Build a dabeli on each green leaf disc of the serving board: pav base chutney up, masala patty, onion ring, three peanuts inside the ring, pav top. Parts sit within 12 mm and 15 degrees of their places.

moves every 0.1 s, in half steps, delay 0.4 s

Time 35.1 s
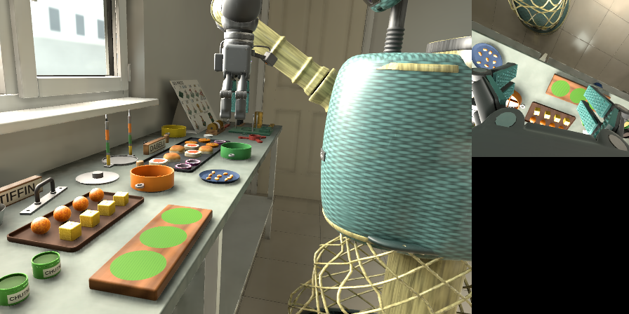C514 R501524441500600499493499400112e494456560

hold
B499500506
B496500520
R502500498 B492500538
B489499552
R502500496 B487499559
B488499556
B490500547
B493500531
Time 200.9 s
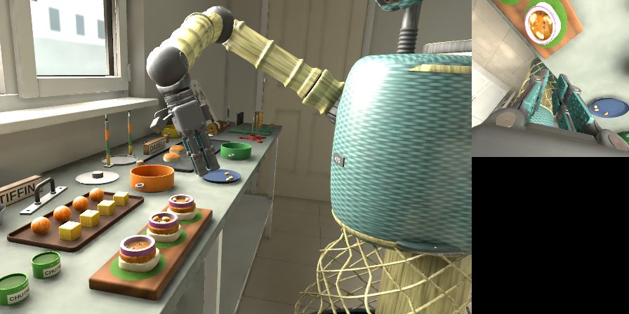C514 R486553443536593503464511593019e484463554

R529516606506502501500
R529516606506502501500
R527514597506502501500e534510585
R525514587506502499500e529514575
R520522570506502499500e523514558
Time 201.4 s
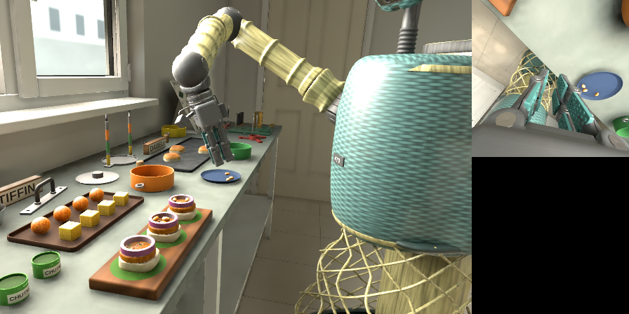C514 R494555470535593506467506594019e492460578

R516530552504502501500
R512540543
R510546539502500500500
R508540530
R506526520502500500500
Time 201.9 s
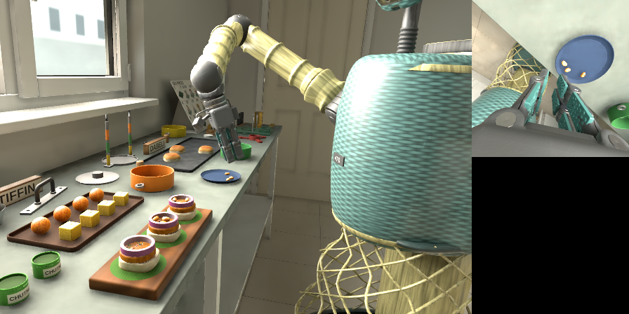C514 R502560496534593510469502595019e501464602

R504512509
hold
hold
hold
hold
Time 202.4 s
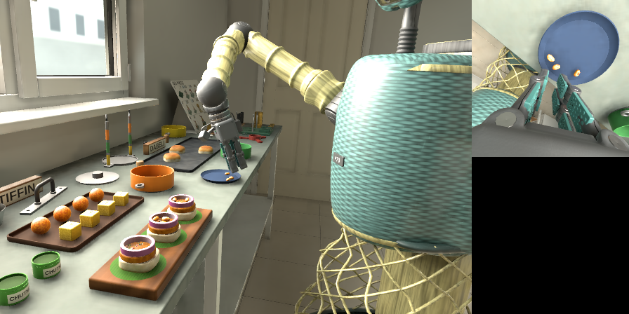C514 R504570504534593510469501595019e502468606

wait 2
R498510500
R496522499
R498526498
R500522498
R500514500
R500506500
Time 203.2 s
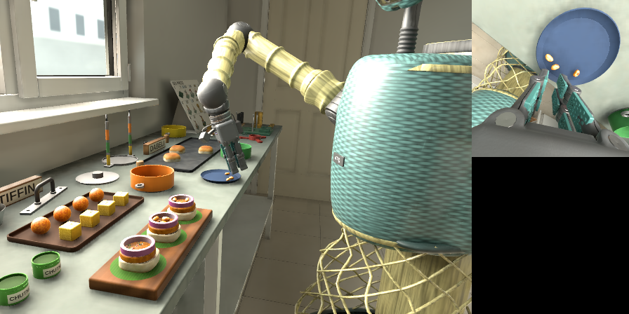C514 R504572505534593511469500595019e501469606

R500506500
R500504500502500500491
R502504500502500500489
R502504498
hold
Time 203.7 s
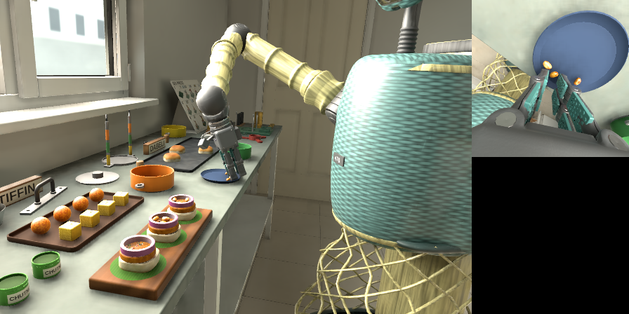C514 R504575504534593511469500595019e500470605

R500502500500500500497
hold
hold
R500484500
R500464498
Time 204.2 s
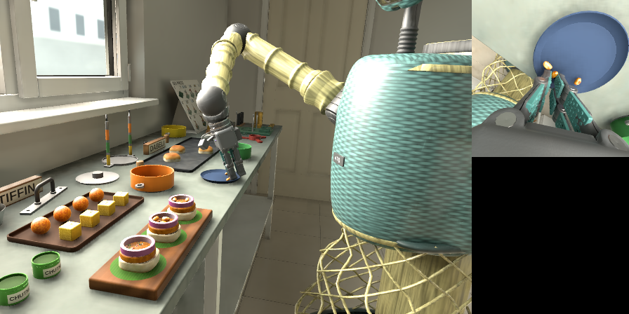C514 R504575504534593511470500595009e500470605

R500442492
R497430485500498500500e516474499
R490428467502494500500e503472476
R485436452502490498500
R481452435504486499500
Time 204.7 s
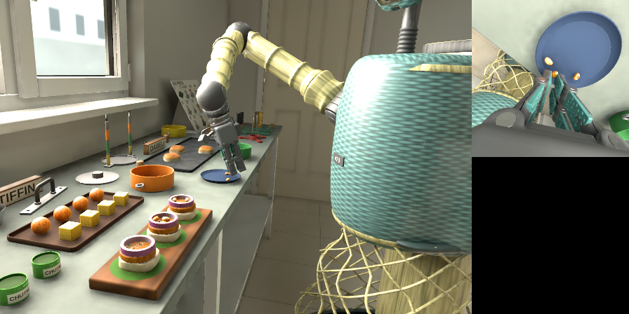C514 R504570504534593511469500595009e501468605

R479468422504484501500
R474484407504480503500
R469494394505476503500
R465498383505472503500
R464498378505470503500
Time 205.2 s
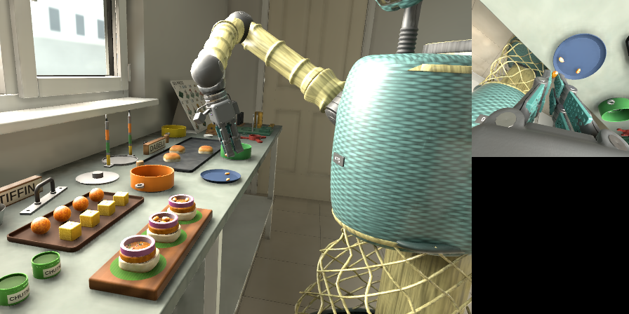C514 R500554492532593516462498592009e501460597

R464496378505468505500
R464498378505468505500e475512362
R464504378503466505500
R464512378503466507500
R464514378505468507500
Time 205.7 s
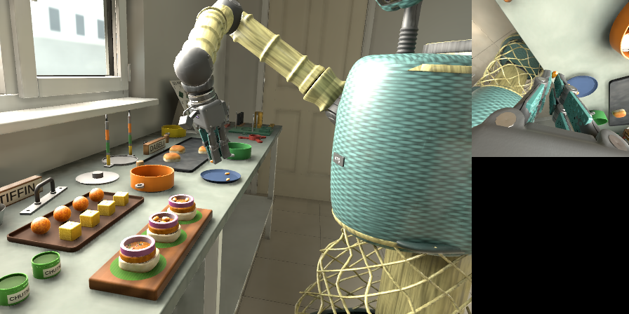C514 R491552462525593528440492580009e490456561

R464512378505468507500
R462514378502466509500
R461514380500466508500
R463514380500468508500
R463514380502470509500
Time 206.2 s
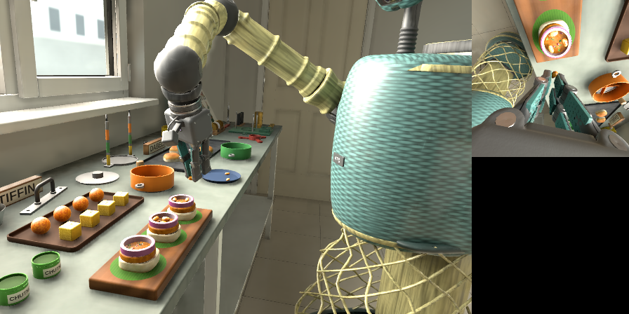C514 R480554426509592539418485555009e486462516

R464512388500474508500
R468510399501478506500
R472508419499482506500
R478508436499484506500
R483504456
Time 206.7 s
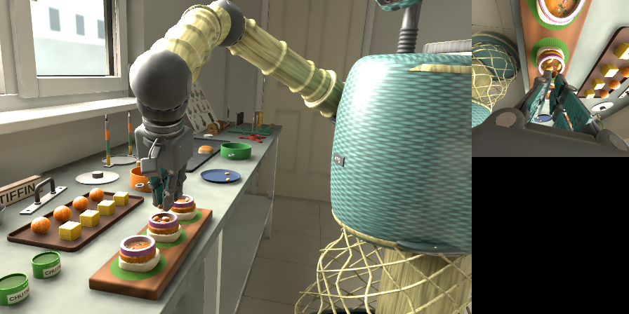C514 R471557397494591541407480532009e490471490

R490504471499494504500
R492502488
R496500497
hold
hold
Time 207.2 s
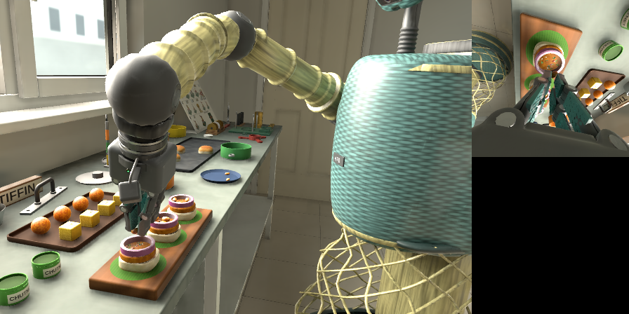C514 R465559378486591540405477520009e497480470

hold
R500504502
R498510502
R498512500
R500510500
R500506500
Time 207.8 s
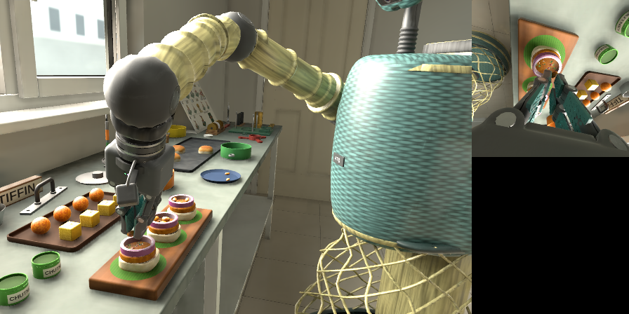C514 R465559377485590540405476519009e498481469

R500502500500500500505
hold
hold
hold
hold
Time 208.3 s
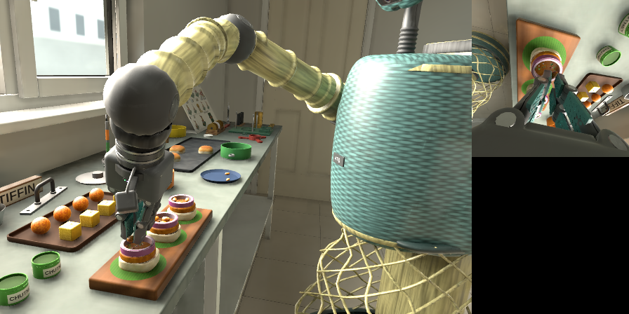C514 R464562377485590540405476519009e497482468

hold
R501486504
R503472513
R508474528500498498500
R513486546498496498503
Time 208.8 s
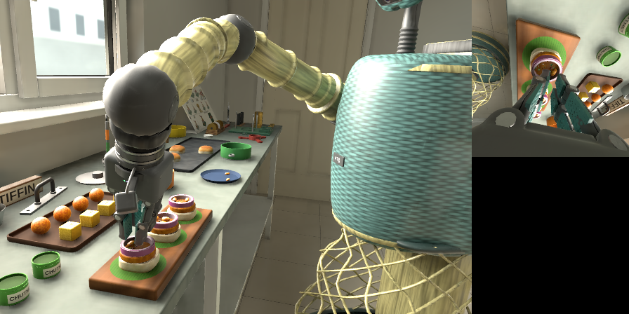C514 R464562377485590540405476519014e497482468

R515496566499496496500
R521498586499494494500
R528498604499494494500
R531500617499492494500
R532500623502492492500
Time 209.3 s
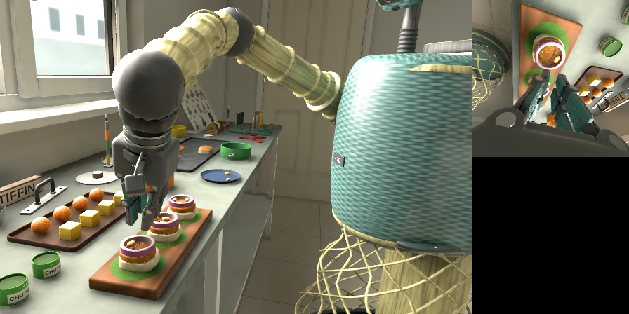C514 R466557385485591539404477517017e494475479

R531500625502492490500
R531500625500490490500
R533500625500490490500
R533502625502490490500
R532502623502490492500
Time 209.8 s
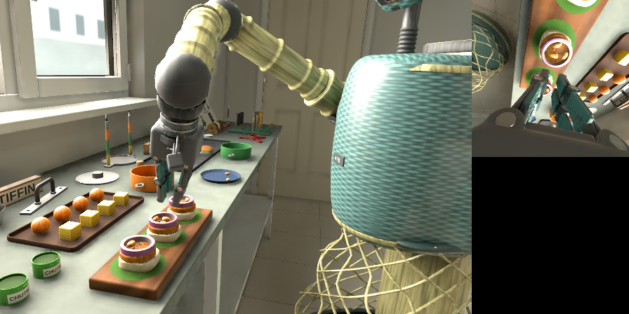C514 R474557414486592537402482510017e487465509

R532500623502492492500
R533500625502492490500
R533500625502490490500
R532502623502490490500
R531502617502492492500
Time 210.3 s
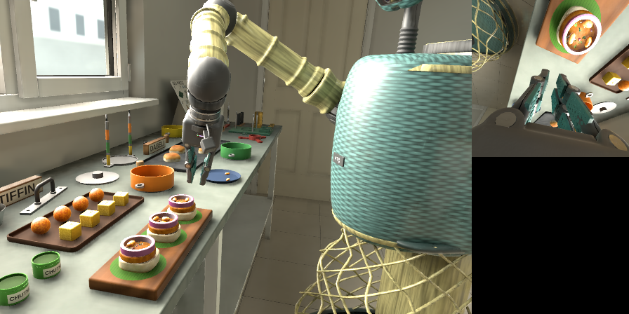C514 R482558444489593536401488501017e485460535

R527500608502494492500e522510611
R524500591501494494500e521514594
R519504575503494495500
R515516558
R511530545503498496500
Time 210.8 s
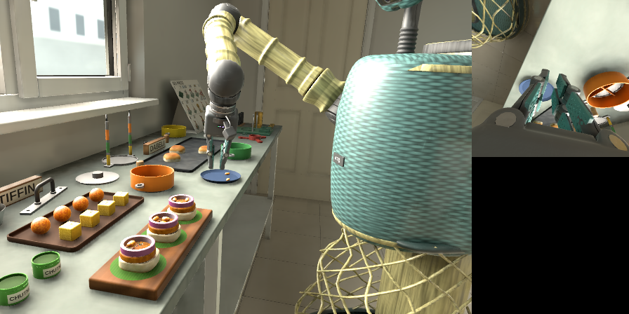C514 R491558477492593535400495492017e489459568

R508542538
R509546535500498498500
R509538526
R505524515
R503510507
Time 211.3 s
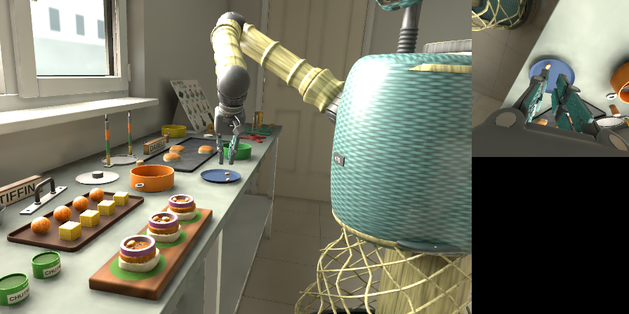C514 R496562496494593535401499487017e494463587

hold
R500500500
hold
hold
hold
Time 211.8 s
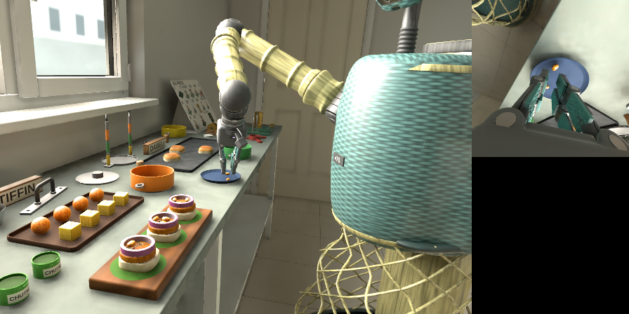C514 R498570503495593535401500487017e493468591

hold
R498502498500488500500
R496506497500476500500e496510501
R496512497500472500500
R496518497500474500500
R498520498500484500500
R500518498
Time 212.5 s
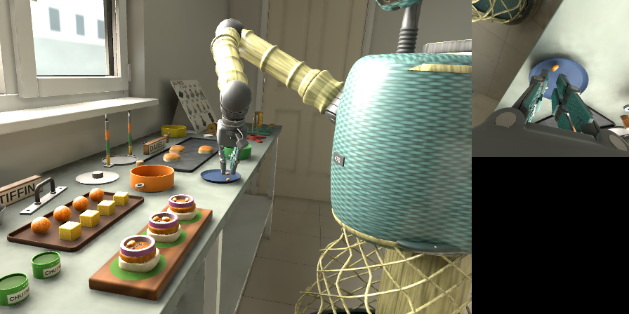C514 R497571502492593535402500478017e493468591

R500512500
R500506500
hold
R500502500500500500491
hold
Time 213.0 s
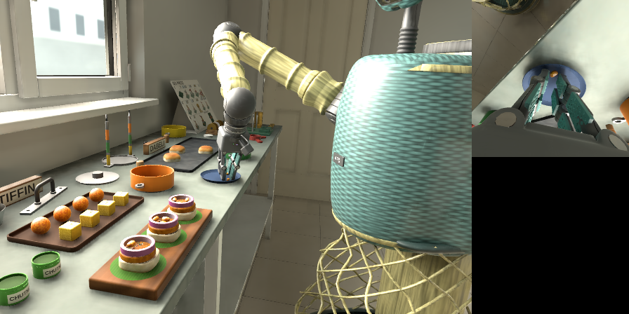C514 R497575502488593534406500466017e491471590

R500502500500500500496
hold
hold
R500502500500500500497
hold
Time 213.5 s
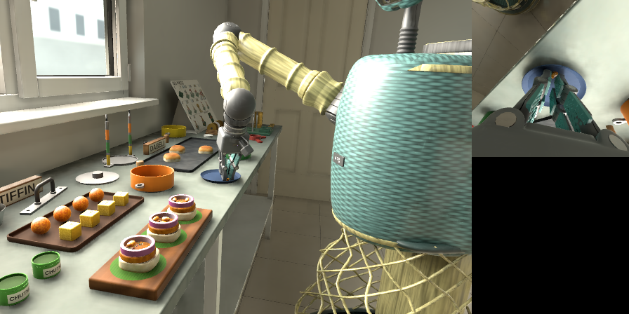C514 R497575502488593533406500466009e491471590

hold
R501484496
R500464492502502500500
R496444479502504500500
R491436463500506498500e508470479
R487442446500510498500e498474459
